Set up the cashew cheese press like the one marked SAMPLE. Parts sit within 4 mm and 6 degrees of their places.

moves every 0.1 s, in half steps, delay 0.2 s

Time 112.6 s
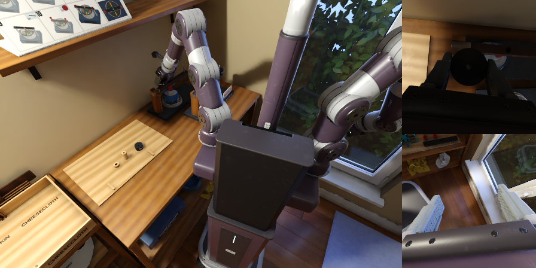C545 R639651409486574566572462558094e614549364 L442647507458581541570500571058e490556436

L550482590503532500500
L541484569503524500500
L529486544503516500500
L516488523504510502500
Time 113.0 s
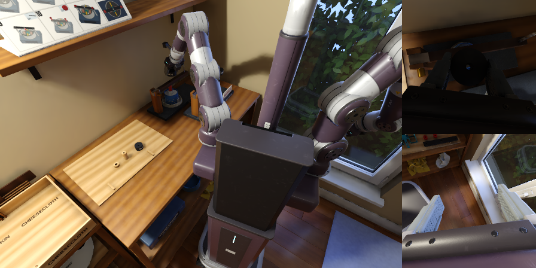C545 R639651409486574566572462558094e614549364 L453645527470582549585500553058e492561444

hold
hold
hold
hold
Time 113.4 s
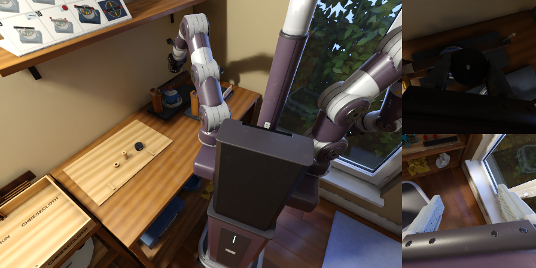C545 R639651409486574566572462558094e614549364 L456645531472581552588500548058e492562445

hold
hold
L500494494
hold
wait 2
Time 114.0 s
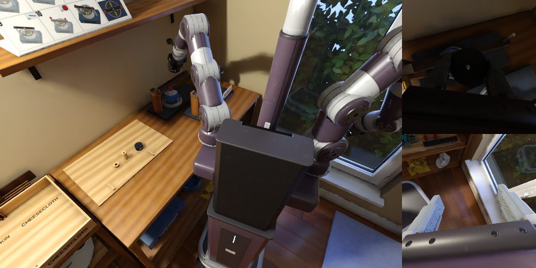C545 R639651409486574566572462558094e614549364 L456645531472581552588500548058e492561445

L509496519
L516498543500500500500
L520500558
L524502566
L525502567
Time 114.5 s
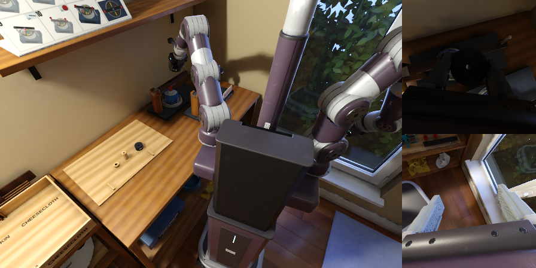C545 R639651409486574566572462558094e614549364 L458645538472581551588500548058e493566451

L525500567
L524498568
L523500564501500501500
L520504550
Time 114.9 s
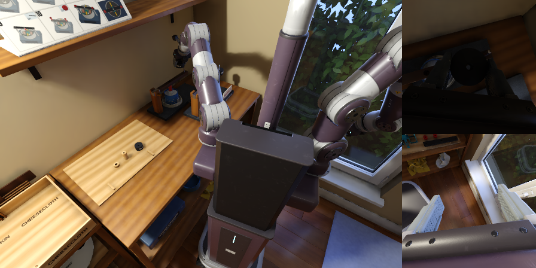C545 R639651409486574566572462558094e614549364 L463647553472581551588500548058e494578461

L513506531
L507500513
hold
L502492496
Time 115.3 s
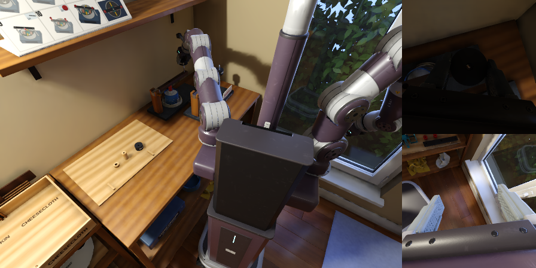C545 R639651409486574566572462558094e614549364 L466649563472581551588501548058e495587467

L502494496500500500500
hold
hold
hold
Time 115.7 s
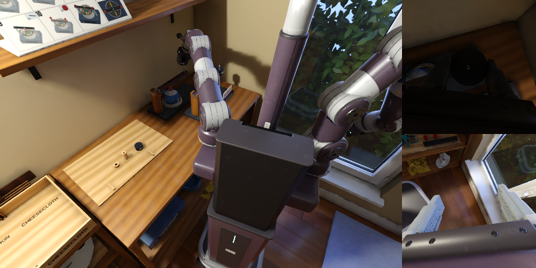C545 R639651409486574566572462558094e614549364 L466649563472581551588500548058e495588467

L502496496
L501502499
L501504499501500499500
L503504497
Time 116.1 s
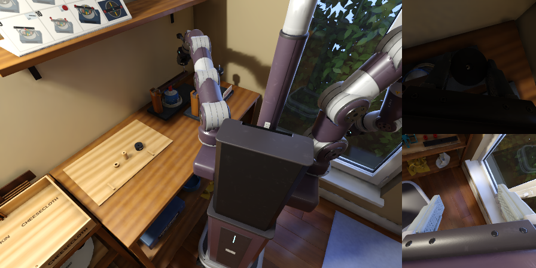C545 R639651409486574566572462558094e614549364 L466650563472581551588501548058e495588467

L502504496
L502504496
L502504496
L502504496
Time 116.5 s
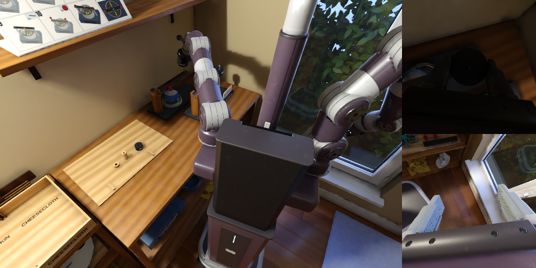C545 R639651409486574566572462558094e614549364 L466652563472581551588500548058e495589467

L502504496
L502504496
L502504496
L500504497
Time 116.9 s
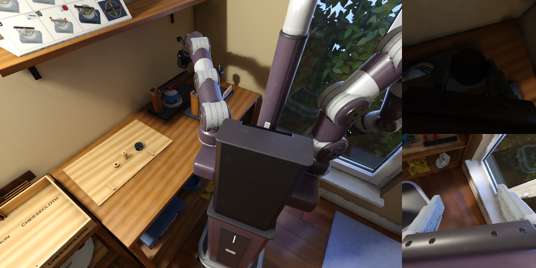C545 R639651409486574566572462558094e614549364 L466655563472581551588500548058e495589468

L500504497
L502506496
L502506496
L503504497
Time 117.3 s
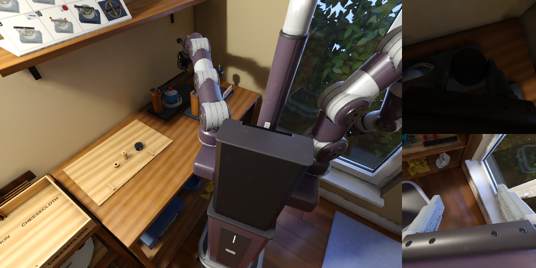C545 R639651409486574566572462558094e614549364 L466657563472581551588500548058e495590468

L503504497
L502502496
L502498496
hold
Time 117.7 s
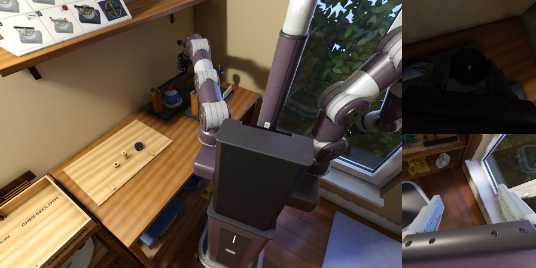C545 R639651409486574566572462558094e614549364 L466659563472581551588500548058e495591469

L502494496
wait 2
L502502496
L502510496500500503500
L502512496
L503508497
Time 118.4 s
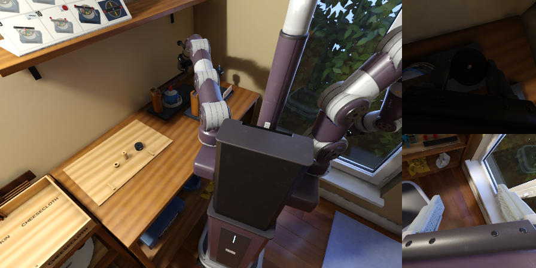C545 R639651409486574566572462558094e614549364 L466660563472581551588500548058e495591469

L502506496500500500500
L502504496
L502504496
L502504496
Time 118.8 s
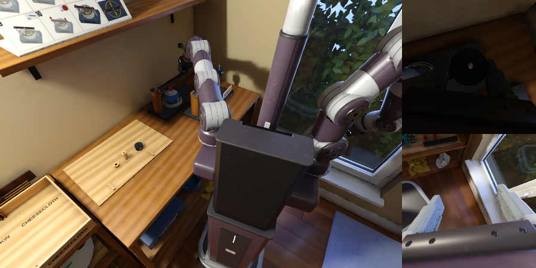C545 R639651409486574566572462558094e614549364 L466664563472581551588501548058e495593469

L502502496
hold
hold
L500500497500500500500
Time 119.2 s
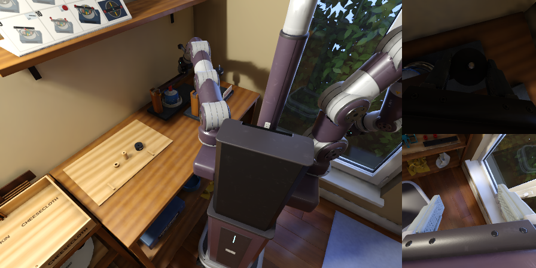C545 R639651409486574566572462558094e614549364 L466665563471581551588501548058e495594470

hold
hold
L499498496
hold
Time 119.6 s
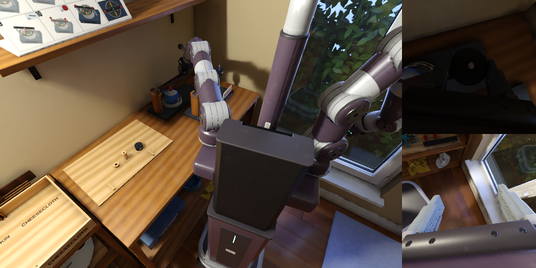C545 R639651409486574566572462558094e614549364 L466665563471581550588502548058e495594470

hold
hold
L500494497
hold
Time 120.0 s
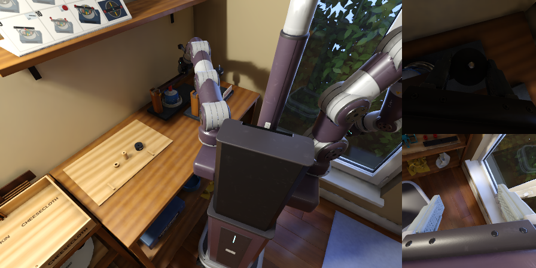C545 R639651409486574566572462558094e614549364 L466665563471581551588501548058e495594470

hold
hold
hold
hold
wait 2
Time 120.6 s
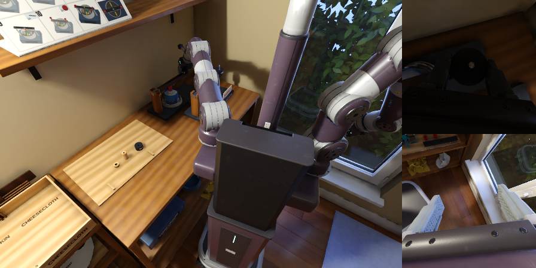C545 R639651409486574566572462558094e614549364 L466665563471581550588501548058e495594470

L500498497500500500522
hold
hold
hold
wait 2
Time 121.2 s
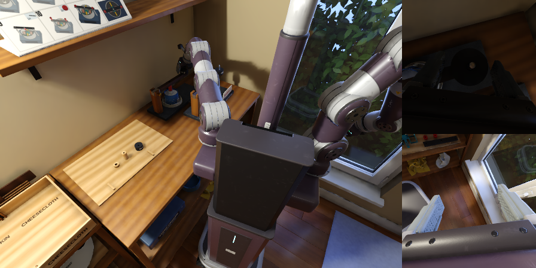C545 R639651409486574566572462558094e614549364 L466665563471581550588501548080e495594470

hold
L504474490
L507450485
L509434478
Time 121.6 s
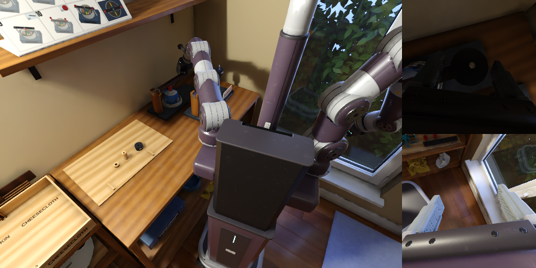C545 R639651409486574566572462558094e614549364 L466665563471582550588501548080e495594470

L508430468500496500500
L500438448499492499500
L489452425497486497500
L478470408496480496500
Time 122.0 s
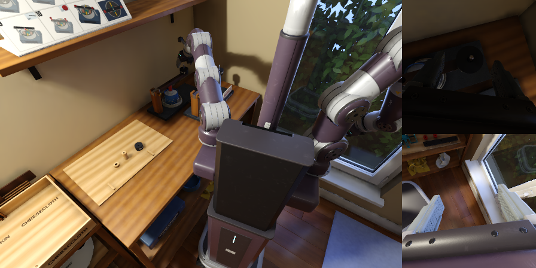C545 R639651409486574566572462558094e614549364 L467650555470581550586501550080e497579462

L471484398496476496500
L467494393496476496500
L467494393496474496500
L468494392496474496500
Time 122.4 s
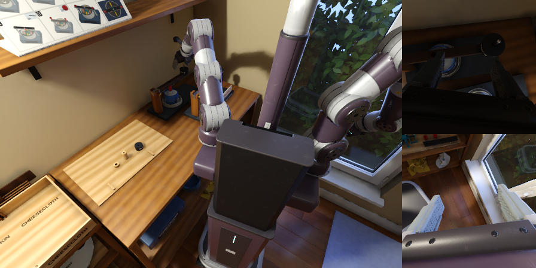C545 R639651409486574566572462558094e614549364 L462646535465583543578499563080e496565450

L468494392496474496500
L467494390494474494500
L467496390494474494500
L468494392496474496500
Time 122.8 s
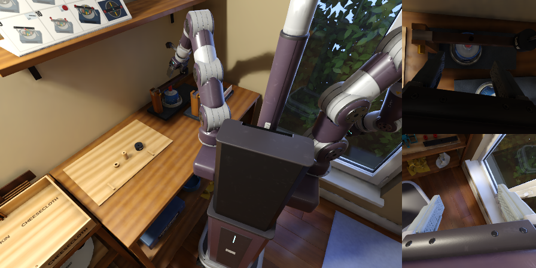C545 R639651409486574566572462558094e614549364 L455644512461585535564498576080e495556438

L468494392496474496500
L468494392496474496500
L468494392496474496500
L468496392496476496500
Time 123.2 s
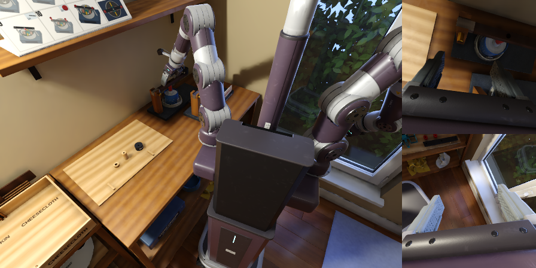C545 R639651409486574566572462558094e614549364 L449643489458587526549498587080e496549425

L467496393496476496500
L467494393496474496500
L470494393496474496500
L471494398494476497500
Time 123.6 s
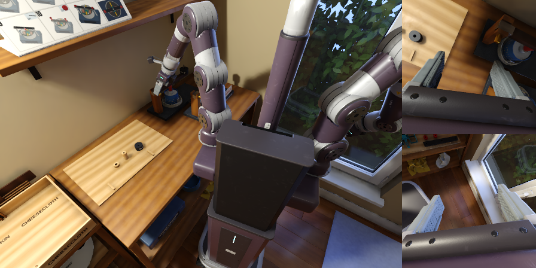C545 R639651409486574566572462558094e614549364 L442642467458589517533498594080e497546414

L472494405494476497500
L479494426496482496500
L486496450497488497500
L492498474
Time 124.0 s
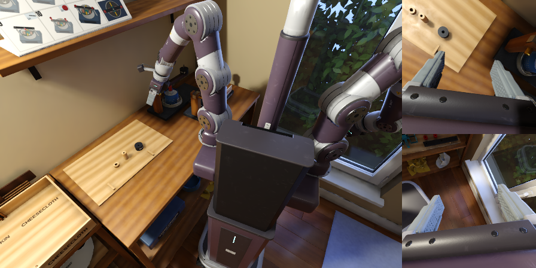C545 R639651409486574566572462558094e614549364 L437641447458591509518499598080e499544406

L497498494499496501500
L500498500499498501500
hold
hold
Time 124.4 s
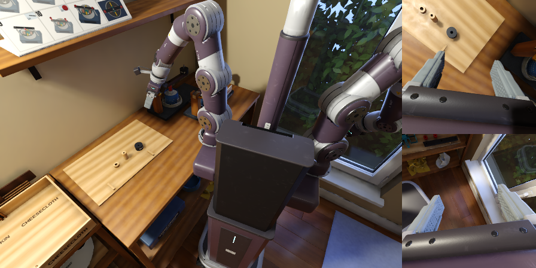C545 R639651409486574566572462558094e614549364 L436641444458591506515500599080e499544405

hold
L499500501
L499502501
hold
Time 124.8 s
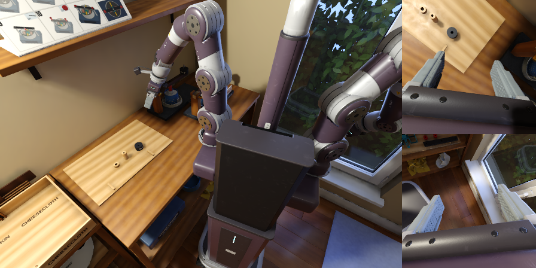C545 R639651409486574566572462558094e614549364 L436641444458591506515500599080e499544405

hold
hold
hold
hold
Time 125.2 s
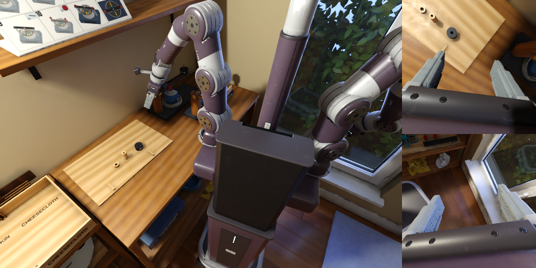C545 R639651409486574566572462558094e614549364 L436641444458591506515500599080e499544405

hold
hold
hold
hold
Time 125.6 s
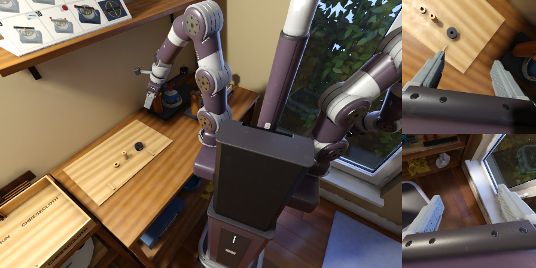C545 R639651409486574566572462558094e614549364 L436641444458591506515500599080e499544405

hold
hold
hold
hold
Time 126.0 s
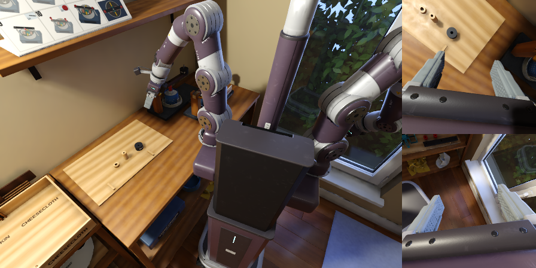C545 R639651409486574566572462558094e614549364 L436641444458591506515500599080e499544405

hold
hold
hold
hold
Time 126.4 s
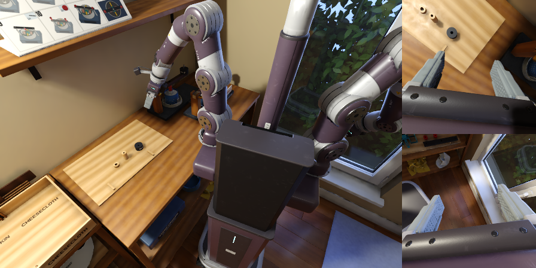C545 R639651409486574566572462558094e614549364 L436641444458591506515500599080e499544405

done
